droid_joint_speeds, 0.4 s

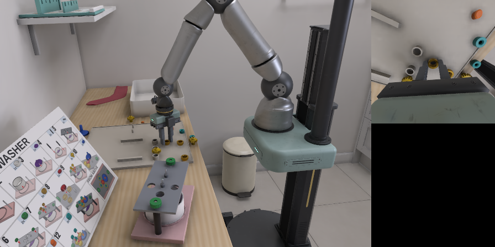R joints 13 30 12 121 -13 29 68, 467 -21 827, 0 0 -100, -86 -50 0, 27. Torso joints 486. Base. Camera 489 995 1372, -9 -90 -42, -99 11 -3

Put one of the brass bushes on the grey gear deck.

[-0.02, -0.25, 0.12, -0.05, 0.09, 0.29, -0.10, 1.00, 0.000, 0.000, 0.000, 0.000]
